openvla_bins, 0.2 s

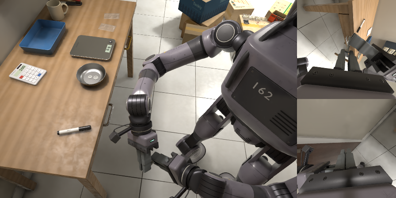R -11 217 654, 9 96 26, -65 -14 75, 6. L 28 200 678, -65 -13 75, -40 -78 -48, 14. Camera 798, 5 -56 -83

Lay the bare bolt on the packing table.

128 128 128 128 128 128 0 128 128 128 128 128 128 75
